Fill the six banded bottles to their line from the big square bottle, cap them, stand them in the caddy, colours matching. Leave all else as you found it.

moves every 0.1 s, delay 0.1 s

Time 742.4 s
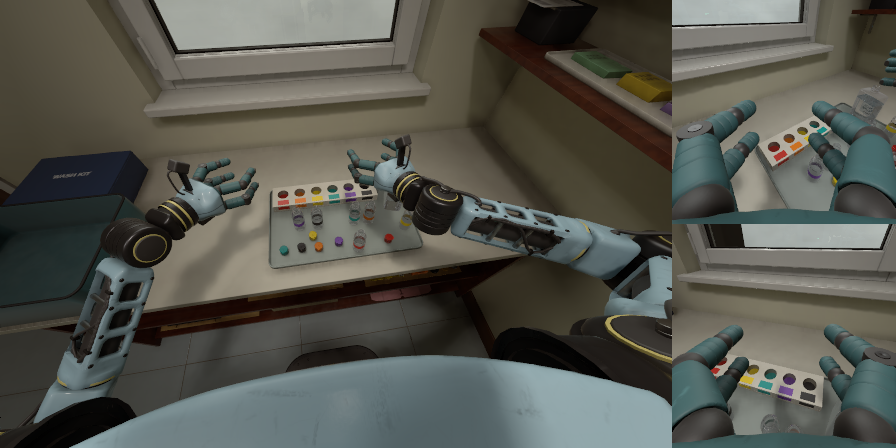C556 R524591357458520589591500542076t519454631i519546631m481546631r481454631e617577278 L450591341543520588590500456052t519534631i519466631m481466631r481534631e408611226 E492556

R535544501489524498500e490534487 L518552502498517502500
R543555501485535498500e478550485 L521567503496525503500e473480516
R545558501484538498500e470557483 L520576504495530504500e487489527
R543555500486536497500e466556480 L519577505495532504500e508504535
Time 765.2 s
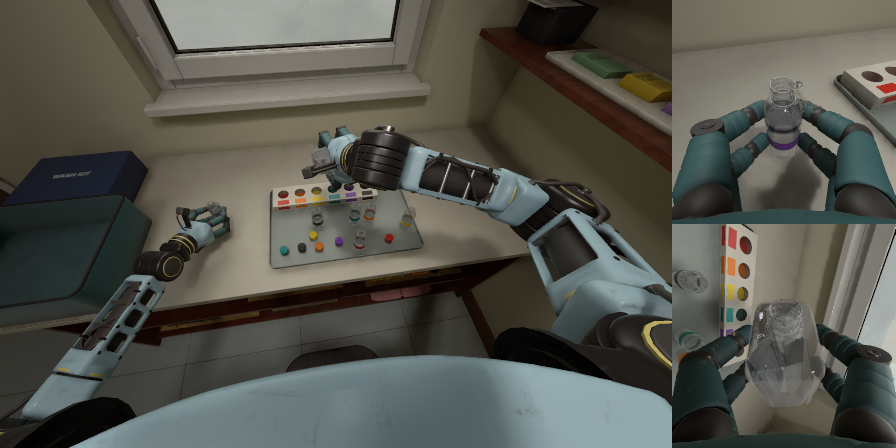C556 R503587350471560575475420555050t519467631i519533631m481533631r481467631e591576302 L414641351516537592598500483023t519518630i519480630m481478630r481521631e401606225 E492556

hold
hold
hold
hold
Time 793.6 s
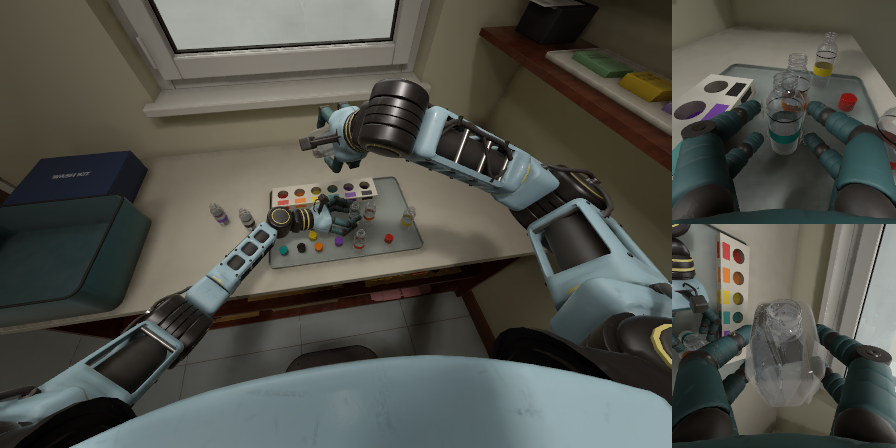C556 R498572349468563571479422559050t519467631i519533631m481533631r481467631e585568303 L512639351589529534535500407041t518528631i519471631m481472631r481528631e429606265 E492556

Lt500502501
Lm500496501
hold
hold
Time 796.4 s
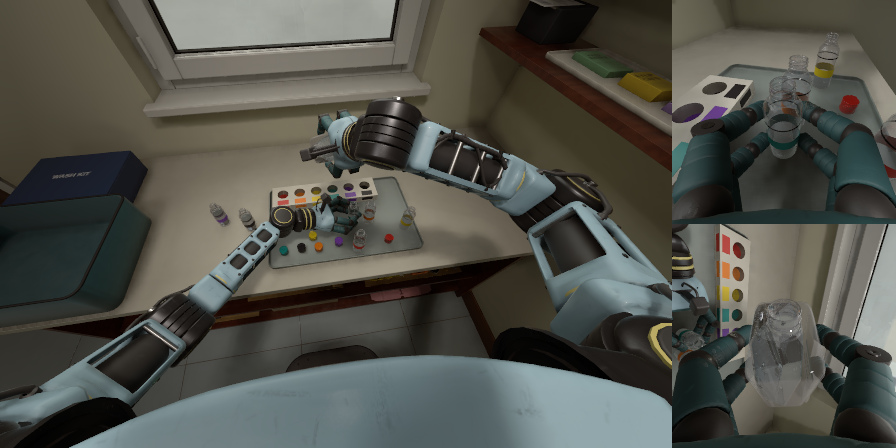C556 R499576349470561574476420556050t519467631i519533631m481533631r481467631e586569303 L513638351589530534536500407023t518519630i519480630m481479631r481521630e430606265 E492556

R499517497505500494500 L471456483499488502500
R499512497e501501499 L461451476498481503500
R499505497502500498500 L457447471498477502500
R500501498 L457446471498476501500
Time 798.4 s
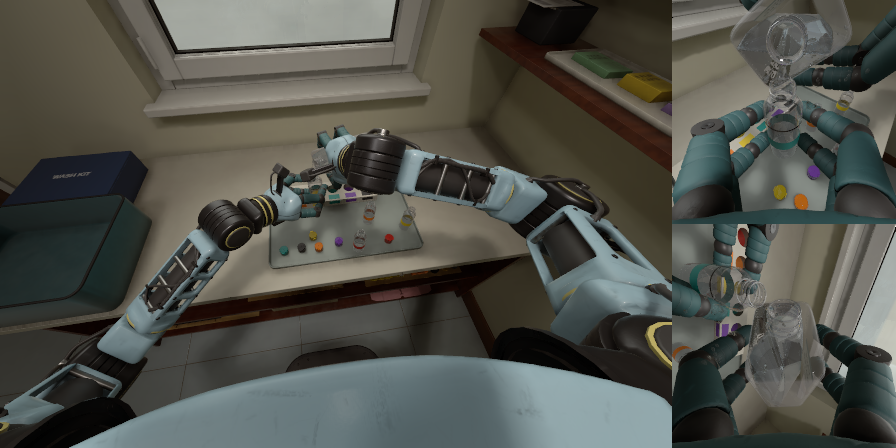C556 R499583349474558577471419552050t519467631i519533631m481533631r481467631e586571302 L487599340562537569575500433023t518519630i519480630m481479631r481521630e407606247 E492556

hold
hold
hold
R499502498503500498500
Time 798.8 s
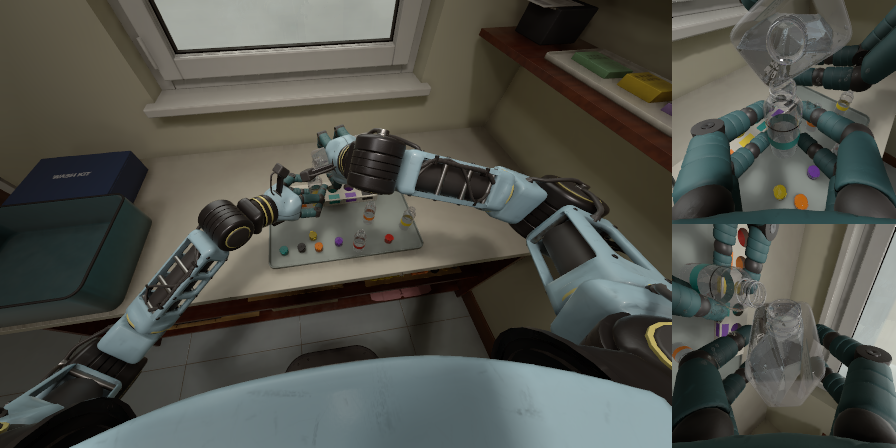C556 R499583349474558577471419552050t519467631i519533631m481533631r481467631e586571302 L487599340562537569575500433023t518519630i519480630m481479631r481521630e407606247 E492556

R498504498505500495500
R498503499506500494500
R499500500506500494500
Lt500485495m500526489
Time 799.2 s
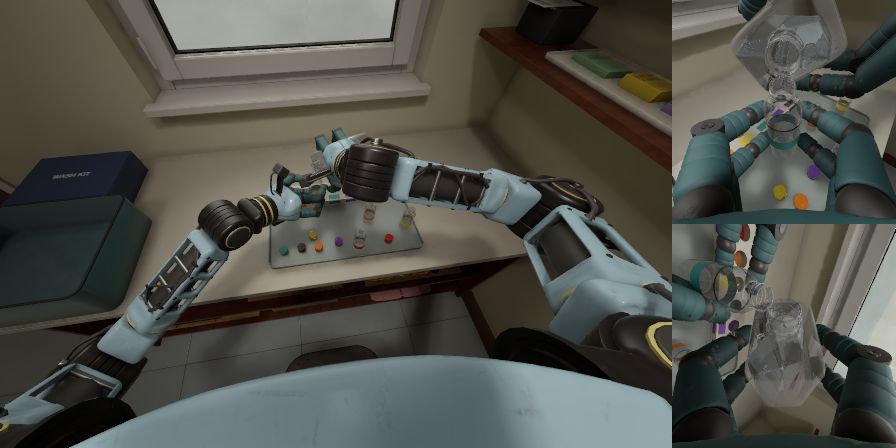C556 R502588350477556580467418548050t519467631i519533631m481533631r481467631e589576303 L491603341562537569575500433023t518519630i519480630m481479631r481521630e411610248 E492556

R501498499
R501498498501500499500
Lt500483493i500525489m500525489
hold
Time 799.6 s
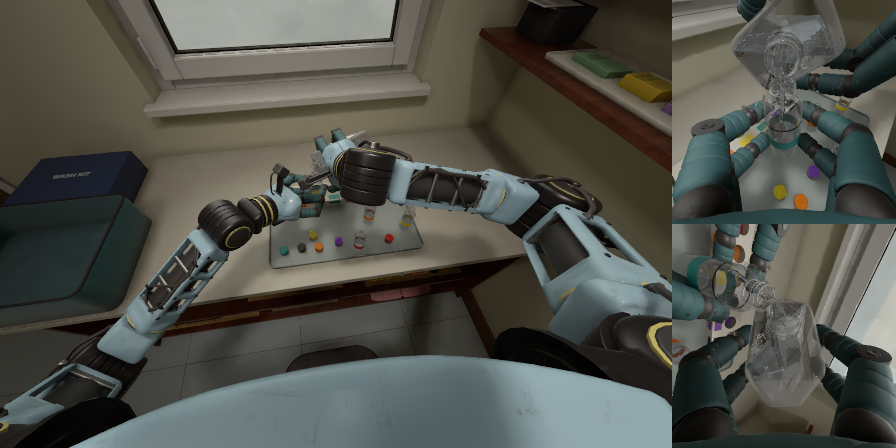C556 R498584350478554581465418546050t519467631i519533631m481533631r481467631e584572303 L487599340562537569575500433023t519519630i519480630m481479631r481521630e407606247 E492556

R500498499501500499500
hold
hold
hold
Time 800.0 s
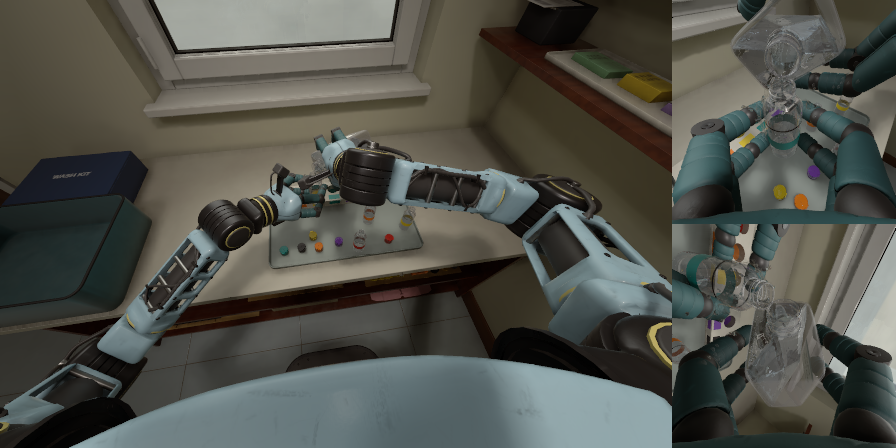C556 R498584350479554581465418545050t519467631i519533631m481533631r481467631e584571303 L487599340562537569575500433023t519519630i519480630m481479631r481521630e407606247 E492556

hold
hold
R500498498
hold
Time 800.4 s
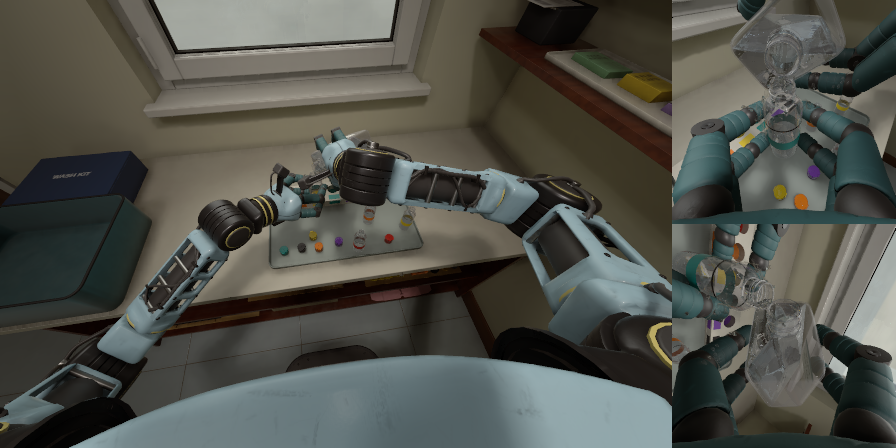C556 R498584350479554581465418545050t519467631i519533631m481533631r481467631e584571303 L487599340562537569575500433023t519519630i519480630m481479631r481521630e407606247 E492556

hold
R500499498501500499500
hold
hold
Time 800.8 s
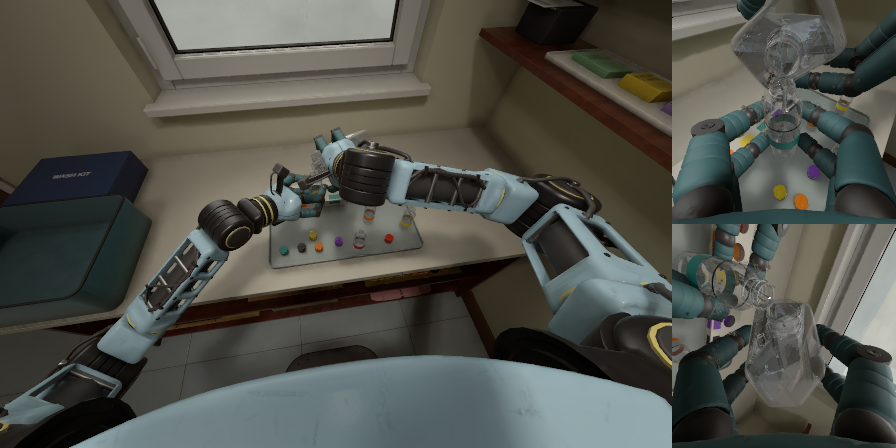C556 R498584350479554581464418545050t519467631i519533631m481533631r481467631e584571303 L487599340562537569575500433023t519519630i519480630m481479631r481521630e407606247 E492556

R500498499
hold
hold
hold
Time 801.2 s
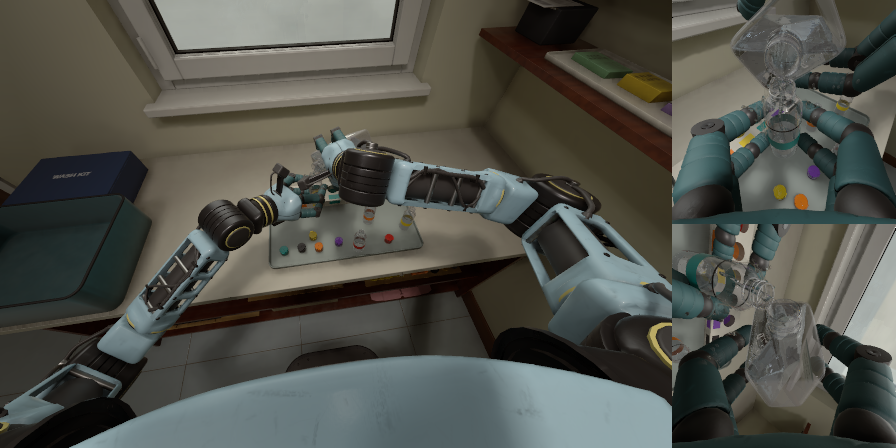C556 R498584350479554582464418545050t519467631i519533631m481533631r481467631e584571303 L487599340562537569575500433023t519519630i519480630m481479631r481521630e407606247 E492556

hold
hold
hold
hold
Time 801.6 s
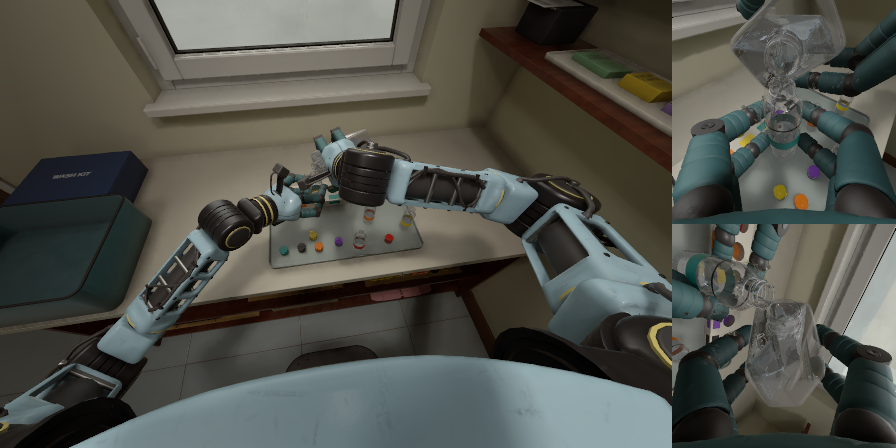C556 R498584350479554582464418545050t519467631i519533631m481533631r481467631e584571303 L487599340562537569575500433023t519519630i519480630m481479631r481521630e407606247 E492556

hold
hold
hold
hold
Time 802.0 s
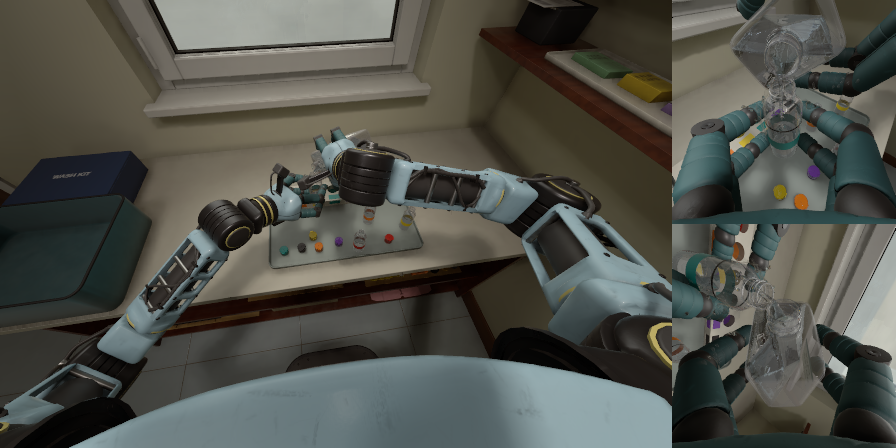C556 R498584350479554582464418545050t519467631i519533631m481533631r481467631e584571303 L487599340562537569575500433023t519519630i519480630m481479631r481521630e407606247 E492556

hold
R500498498501500499500
hold
hold
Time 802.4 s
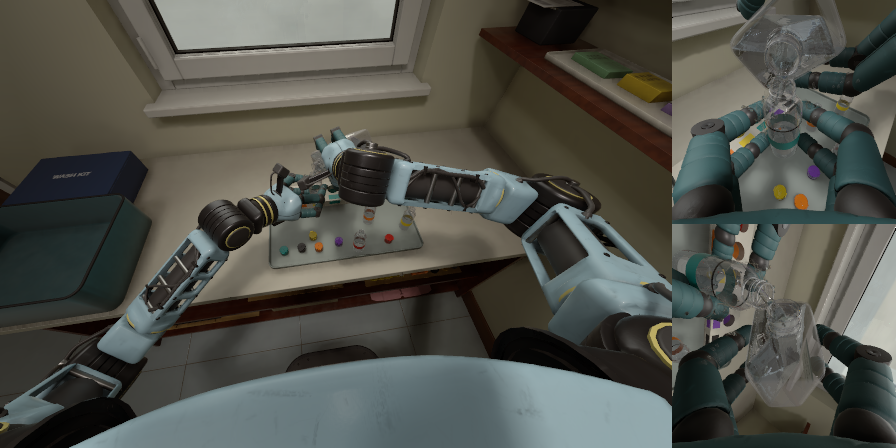C556 R498584350479554582464418545050t519467631i519533631m481533631r481467631e584571303 L487599340562537569575500433023t519519630i519480630m481479631r481521630e407606247 E492556

hold
R500499498501500499500
hold
hold
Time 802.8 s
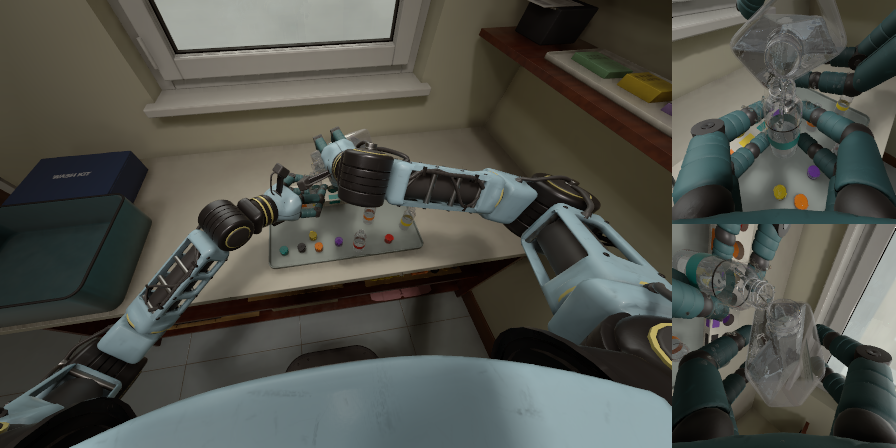C556 R498583350480554582463418544050t519467631i519533631m481533631r481467631e584571303 L487599340562537569575500433023t519519630i519480630m481479631r481521630e407606247 E492556

hold
R501498499
hold
hold
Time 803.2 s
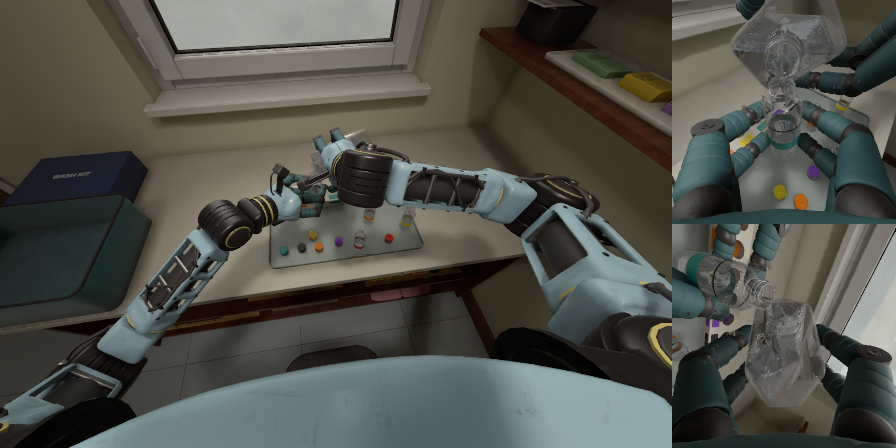C556 R498583350480553582463418544050t519467631i519533631m481533631r481467631e584571303 L487599340562537569575500433023t519519630i519480630m481479631r481521630e407606247 E492556

hold
hold
hold
R500499498
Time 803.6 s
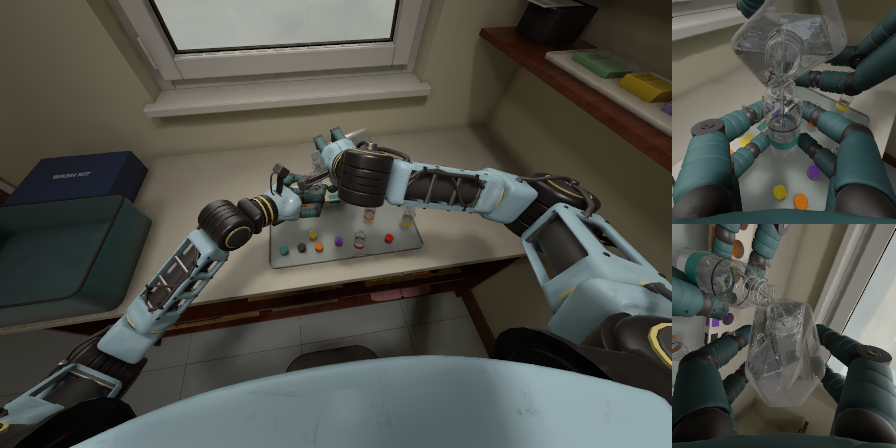C556 R498583350480553582463418544050t519467631i519533631m481533631r481467631e584571303 L487599340562537569575500433023t519519630i519480630m481479631r481521630e407606247 E492556

hold
hold
hold
hold
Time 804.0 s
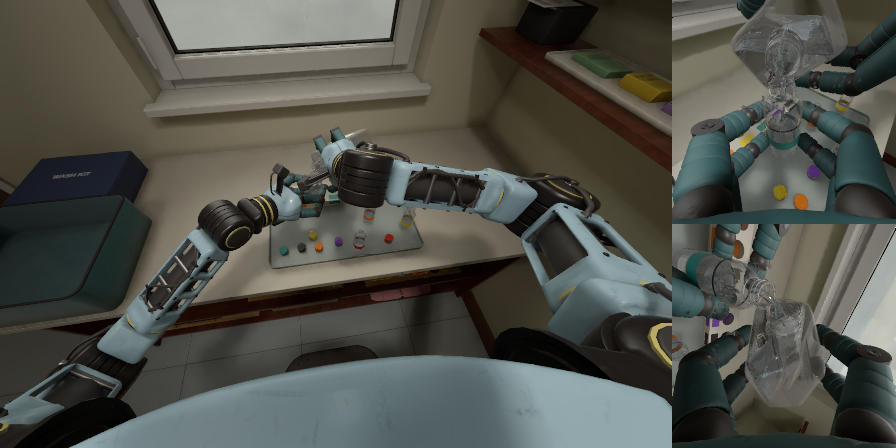C556 R498583350480553582463418544050t519467631i519533631m481533631r481467631e584571303 L487599340562537569575500433023t519519630i519480630m481479631r481521630e407606247 E492556

hold
hold
hold
hold
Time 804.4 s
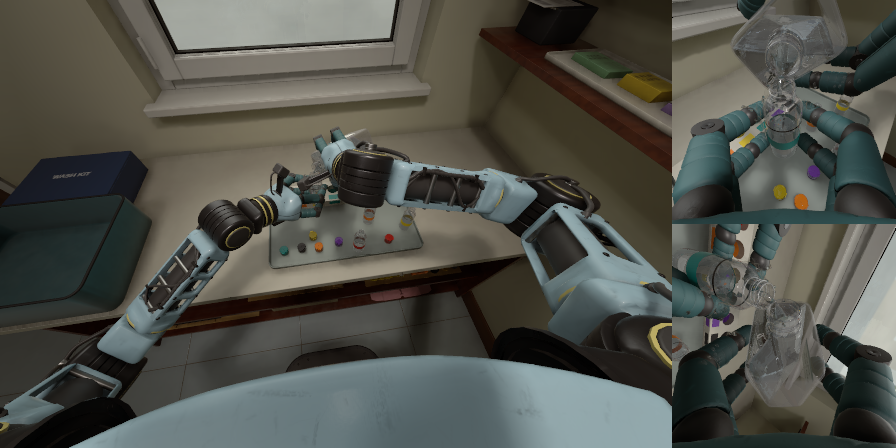C556 R498583349480553582463418544050t519467631i519533631m481533631r481467631e584571303 L487599340562537569575500433023t519519630i519480630m481479631r481521630e407606247 E492556

hold
hold
hold
hold
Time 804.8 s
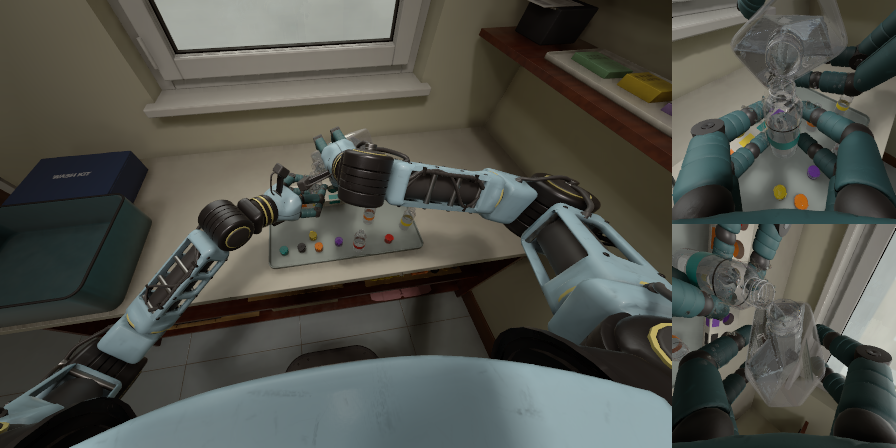C556 R498583350480553582463418544050t519467631i519533631m481533631r481467631e584571303 L487599340562537569575500433023t519519630i519480630m481479631r481521630e407606247 E492556

R500499498501500500500
hold
hold
hold
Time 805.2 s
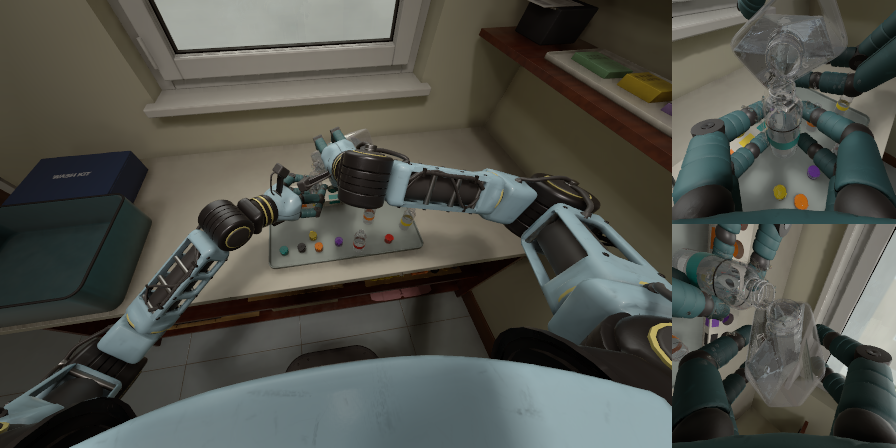C556 R498583349480553582463418544050t519467631i519533631m481533631r481467631e584571303 L487599340562537569575500433023t519519630i519480630m481479631r481521630e407606247 E492556

R500498499
hold
hold
hold
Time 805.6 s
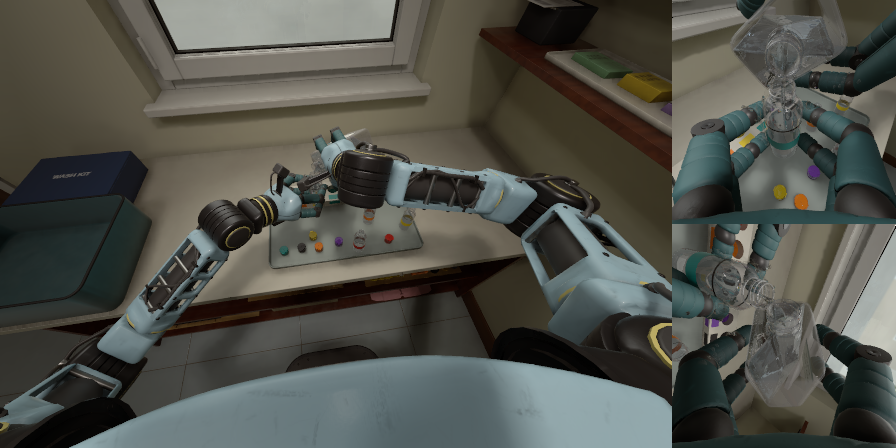C556 R498583350480553582463418544050t519467631i519533631m481533631r481467631e584571303 L487599340562537569575500433023t519519630i519480630m481479631r481521630e407606247 E492556

hold
R500499498501500499500
hold
hold
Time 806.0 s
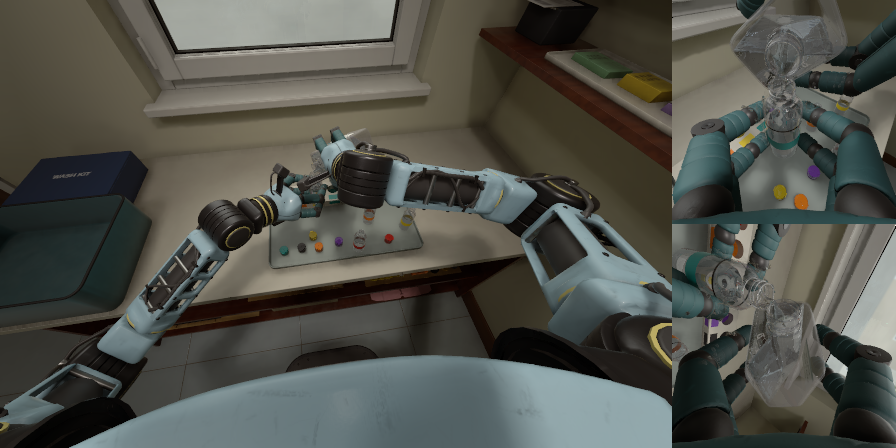C556 R498583349480553583463418543050t519467631i519533631m481533631r481467631e584571303 L487599340562537569575500433023t519519630i519480630m481479631r481521630e407606247 E492556

hold
hold
R500499499500500501500
R500500499499500502500
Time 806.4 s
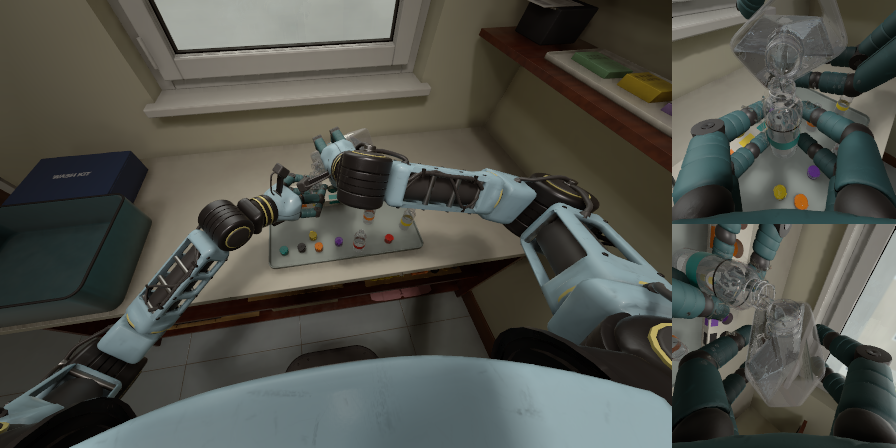C556 R498583349480553583463418543050t519467631i519533631m481533631r481467631e583571303 L487599340562537569575500433023t519519630i519480630m481479631r481521630e407606247 E492556

R500501499497500503500
R500501498496500504500
R500500498496500504500
R500500498497500503500
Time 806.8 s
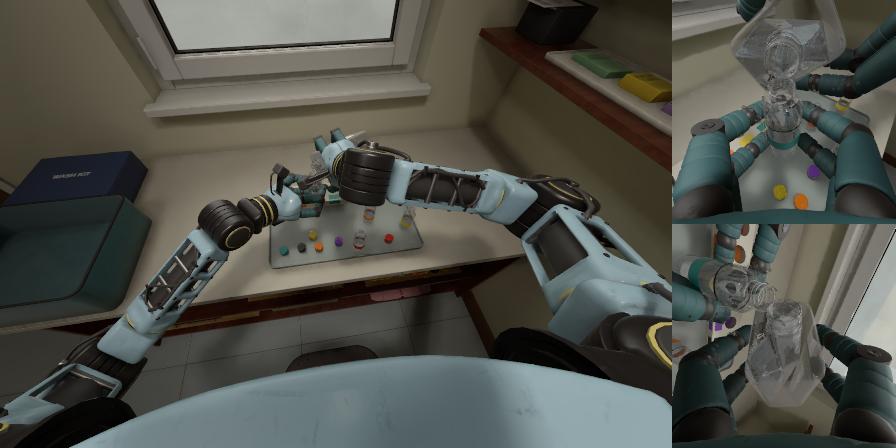C556 R498584349478555581466418546050t519467631i519533631m481533631r481467631e584572303 L487599340562537569575500433023t519519630i519480630m481479631r481521630e407606247 E492556

hold
hold
hold
hold
